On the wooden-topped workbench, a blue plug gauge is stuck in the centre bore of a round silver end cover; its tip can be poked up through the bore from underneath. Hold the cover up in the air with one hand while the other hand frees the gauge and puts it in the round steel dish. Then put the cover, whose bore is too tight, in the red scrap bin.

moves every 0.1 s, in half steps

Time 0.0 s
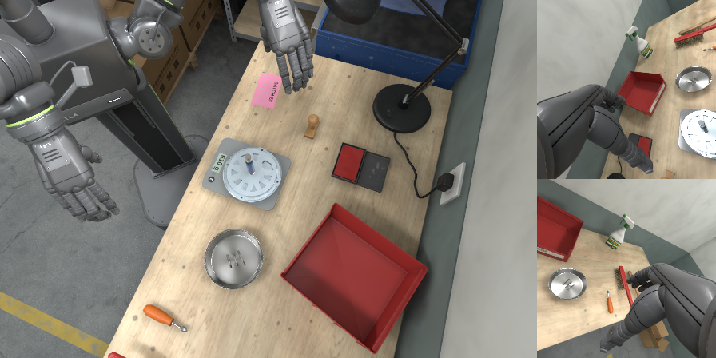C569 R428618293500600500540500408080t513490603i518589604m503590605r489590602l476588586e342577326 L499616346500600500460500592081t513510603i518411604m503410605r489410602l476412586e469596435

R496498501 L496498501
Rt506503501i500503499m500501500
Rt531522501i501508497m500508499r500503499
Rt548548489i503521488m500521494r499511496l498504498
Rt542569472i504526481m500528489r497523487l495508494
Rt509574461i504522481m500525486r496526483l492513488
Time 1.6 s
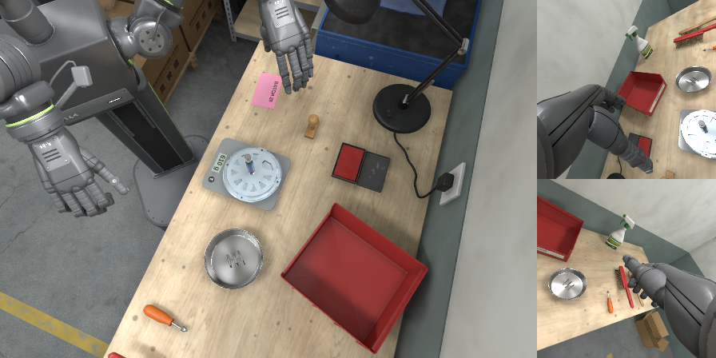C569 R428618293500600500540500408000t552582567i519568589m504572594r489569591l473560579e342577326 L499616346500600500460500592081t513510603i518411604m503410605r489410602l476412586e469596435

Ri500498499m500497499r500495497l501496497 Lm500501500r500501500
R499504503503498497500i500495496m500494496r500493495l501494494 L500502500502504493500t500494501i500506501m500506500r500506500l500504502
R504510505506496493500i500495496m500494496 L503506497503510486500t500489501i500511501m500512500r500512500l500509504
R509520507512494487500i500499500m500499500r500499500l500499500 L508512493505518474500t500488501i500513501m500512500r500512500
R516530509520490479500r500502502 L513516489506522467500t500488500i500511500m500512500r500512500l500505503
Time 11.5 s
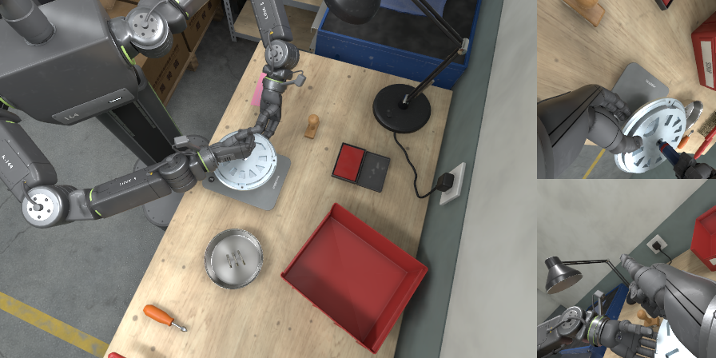C569 R482661346541500591591500459000t555580567i519537549m504538545r490534550l476537554e370668300 L485685349449507415481402503032t513482605i518438605m503437605r490437602l476437592e476629452

Rl500500498 L455496436t500496500i500505500m500504500r500505500l500506500
Rr500501497 L467494455t500496500i500505500m500504500r500505500l500505500
L478496472t500496500i500505500m500504500r500505500l501505500
Rl500500498 L488496485t500496500i500503500m500504500r500505500l501505500
Rr499501497 Lt500496500i500500499m500504501r500505500l500505500
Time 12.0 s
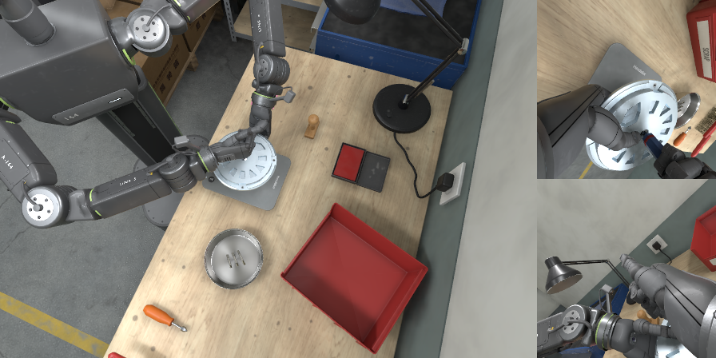C569 R482661346541500591591500459000t555580567i519537549m504538545r490534549l476536553e370668300 L479685339449507415482402503021t513476605i518444606m504443605r490445602l477445592e481629446

Lt500496500i500499500m500504501r500505500l500505500
Rl500500498 Lt500495500m500505500r500505500l500505500
Rr500501497 Lt500495500m500506500r500505500l500505500
Lt500497499i500503499m500502499r500501500l500501500
Lt502479491i500513496m500506497r500502499l500498500
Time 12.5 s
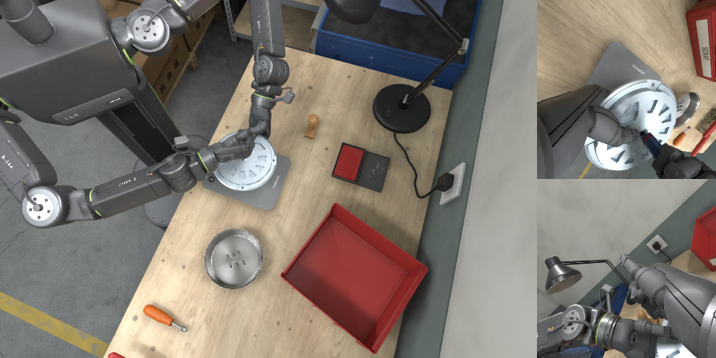C569 R482661346541500591591500459000t555580567i519537549m504538545r490533548l476536553e370668300 L479684339449507415482402503015t513473605i518443605m503447606r489450603l477452592e481630446

Rr500501497l500500498 Lt505464479i499521492m500510494
R496492501 L496498501t506458472i499524490m501513494r501505498
R499488503497500503500 Lt506460473m501513494r501507497
R500484506493500505500r500501496 Li500525490m501514494r501508497
R502484510486500508500 Lt505460473
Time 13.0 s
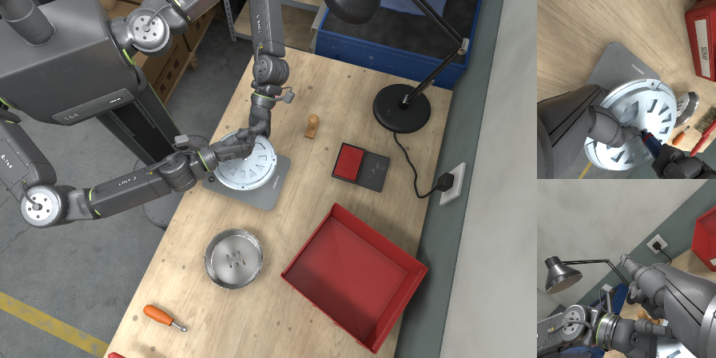C569 R482660346541501591591500459000t555580567i519537549m504538545r490533548l476535552e370667300 L479684339449507414482402503012t514471604i516446605m504448605r490452602l477449592e481629446

R504484516481498512500 Li500523490m500513494
R507484517477498513500
R505478513 Lt505458472i502521491m501511495r500504498
R503474507r500502497 Lm501509495r500502499
R500468504493500503500r500502497 Lt505456471m501510495r500502499
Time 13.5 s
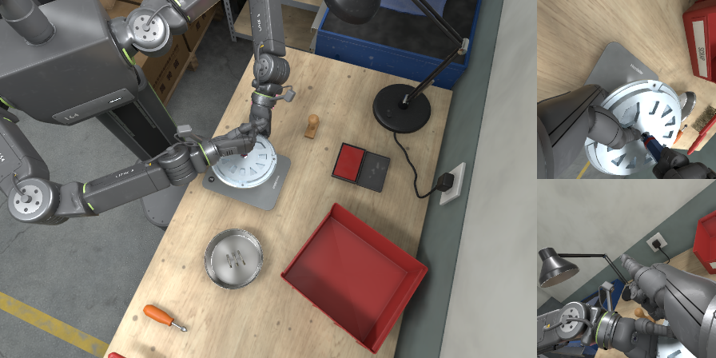C569 R484659348540510591591502459000t555580567i518536549m504538544r490532545l476535552e372656298 L479683339449505414482402505012t515475605i514450604m503452604r490454601l477449592e481630446

R500468504493500503500i501502498r500502497
R505470513481498507500r500502497
R510476524471496514500
R514480529462496519500t499501500r500501497
R492498497504502499500t496502499 L496498501500500500500
